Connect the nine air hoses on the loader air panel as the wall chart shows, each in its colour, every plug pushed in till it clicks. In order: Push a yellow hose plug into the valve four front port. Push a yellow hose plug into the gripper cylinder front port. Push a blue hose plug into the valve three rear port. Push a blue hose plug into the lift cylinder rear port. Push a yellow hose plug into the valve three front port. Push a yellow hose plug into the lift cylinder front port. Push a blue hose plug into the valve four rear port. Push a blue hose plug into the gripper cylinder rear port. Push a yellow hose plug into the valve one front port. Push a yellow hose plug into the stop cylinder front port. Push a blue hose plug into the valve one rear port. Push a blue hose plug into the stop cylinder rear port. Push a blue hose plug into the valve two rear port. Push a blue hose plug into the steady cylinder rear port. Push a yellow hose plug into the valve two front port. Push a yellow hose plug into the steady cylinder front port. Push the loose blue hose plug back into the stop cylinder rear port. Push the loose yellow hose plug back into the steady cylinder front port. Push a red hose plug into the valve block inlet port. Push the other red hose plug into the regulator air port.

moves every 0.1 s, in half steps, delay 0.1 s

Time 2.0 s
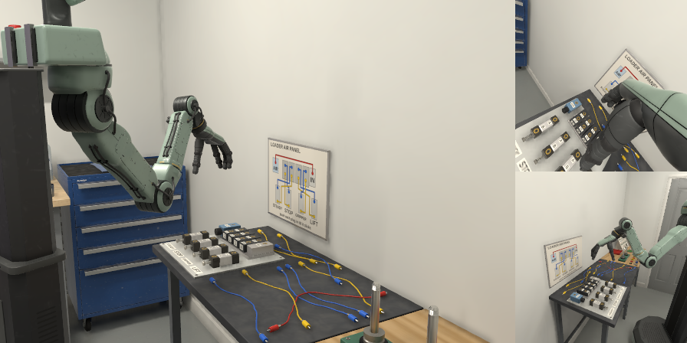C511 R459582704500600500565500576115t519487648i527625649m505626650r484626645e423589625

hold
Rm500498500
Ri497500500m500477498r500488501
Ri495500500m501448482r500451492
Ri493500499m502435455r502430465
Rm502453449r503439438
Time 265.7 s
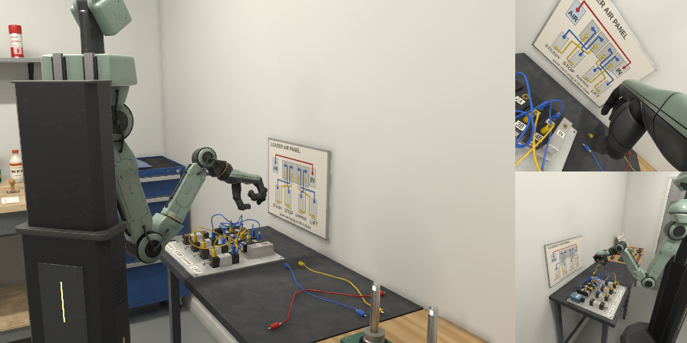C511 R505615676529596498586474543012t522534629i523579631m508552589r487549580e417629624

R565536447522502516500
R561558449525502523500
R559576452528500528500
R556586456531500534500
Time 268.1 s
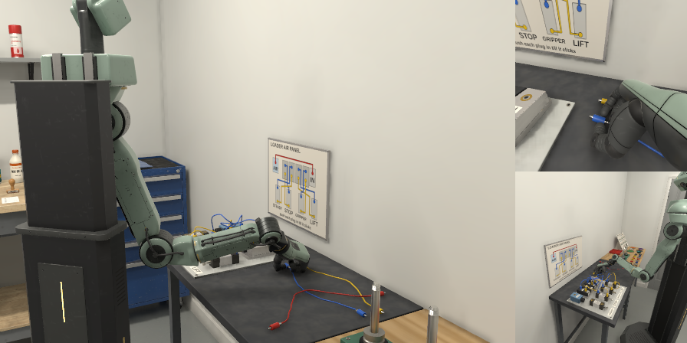C511 R529664659484588546594499534005t523538628i524572631m508553589r487548580e426627612

Ri500495500
Rt499502500i501495500
Rt499501499i500497498r500500499
Rt500506497i501493496m500500497r500500497
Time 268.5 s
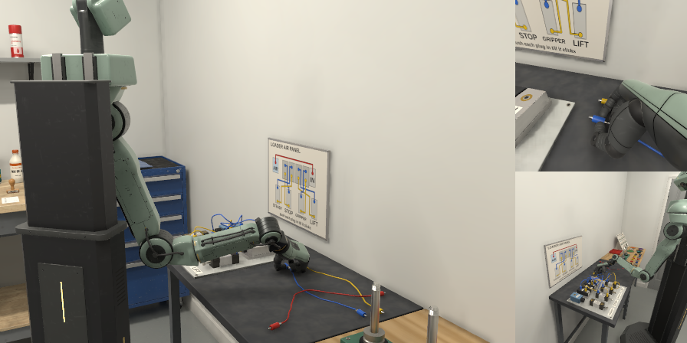C511 R529664659484588546594499534003t523539628i524568631m508553589r487548580e426628612

Rt500512494i502489493m500500496r500500496
Rt501513494i503488493
R500502500t501514494i503487493m500500496r500500496
R500492500t501514495m500500496
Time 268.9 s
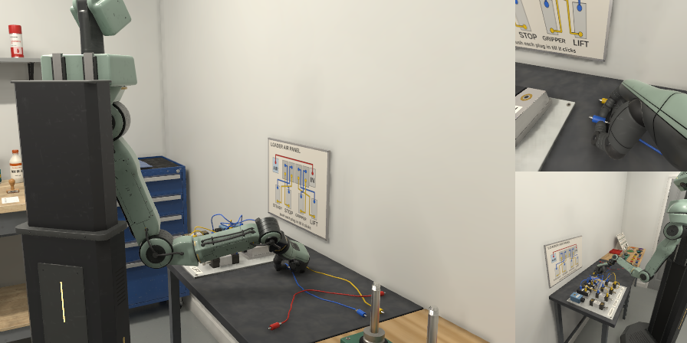C511 R529664659484588546594499534001t523540627i528567630m508553585r487548576e426628612

R500476500m500500496r500500497
R498448496504502494500t503511495i495492496m500500496r500501497
R498422492505502488500t503506497i493496498m500500496r500501497
R497404490507502483500t505507497r500501497
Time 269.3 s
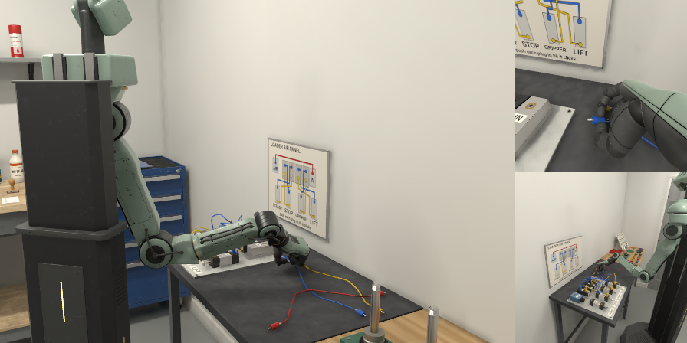C511 R529654658489587547594494533000t522540629i527566630m508553579r487549571e425628612

R498392487511502477500t503509496i499493497m500500497r500501497
R496388484511500472500t503510495i502492496m500501497
R495388482509500473500t502512494i502491495r500501498
R496388479509502473500t502513494i502489494r500502499
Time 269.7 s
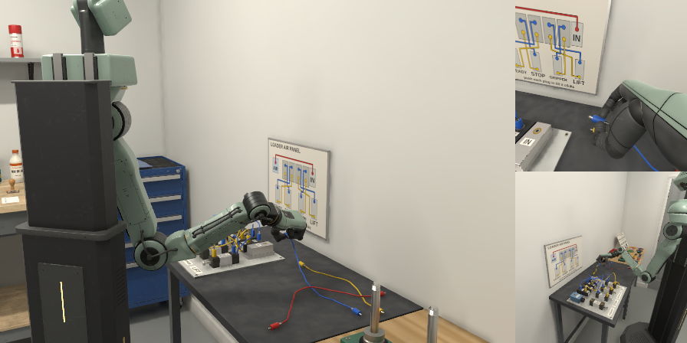C511 R529629655507585553592474530001t524540628i525567631m508554576r487550568e423629610

R495386478511502472500t502514493i502488493
R495388473509502473500r500501499
R495390469507502474500t502515493i503486493
R494394467507502474500
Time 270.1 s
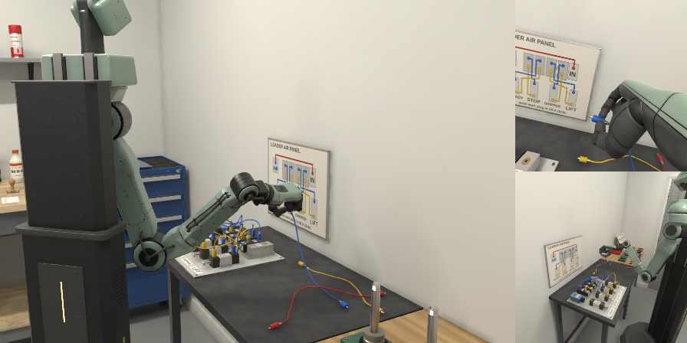C511 R529604649525578558584453527000t524541628i525567631m508554576r487552567e424628608

R494398467507504474500
R494404467506502477500
R494412471504500478500
R496422479503500480500
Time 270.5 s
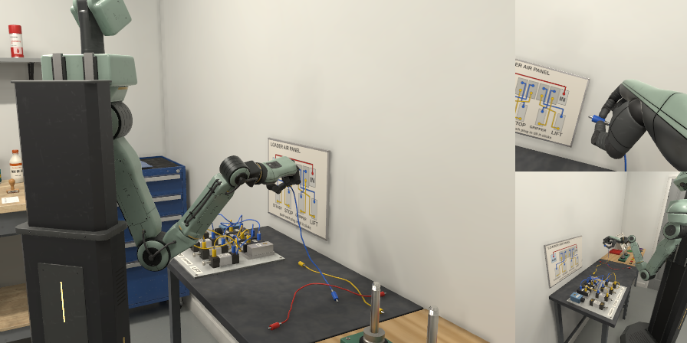C511 R528582642540569560574437523000t523541628i525566631m508554576r487552567e429627605

R498428487503498483500t502514493i503488493
R499434494503496485500t502512494i502489494
R501438497504494487500t501508497i500493496
R500442500504494487500
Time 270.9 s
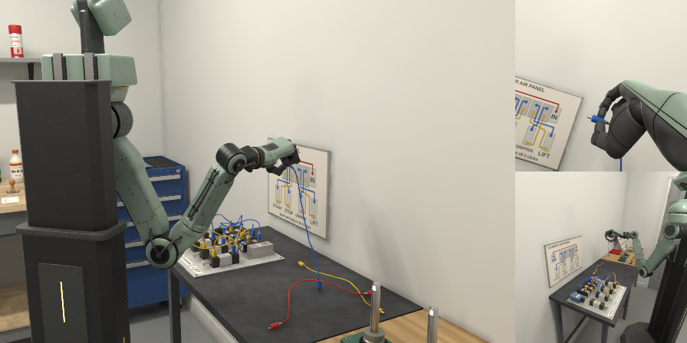C511 R528566640546563563566428523000t524541629i525566631m508554576r487552567e436624602

R500450500503494489500
R500462500503496492500i501494497
R498476501502498495500
R498490501
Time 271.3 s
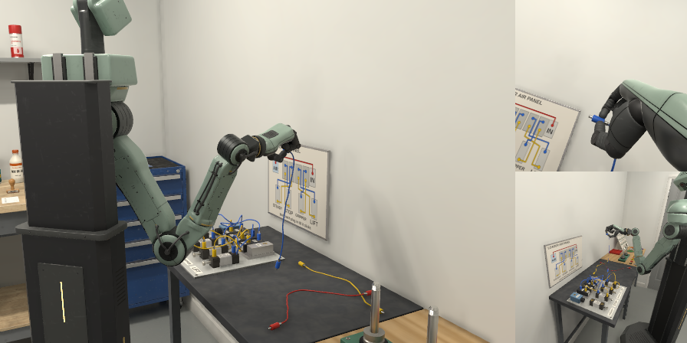C511 R528558640548559565560424524001t524540629i525567631m508554576r487552567e440621601

R500496500
hold
hold
hold
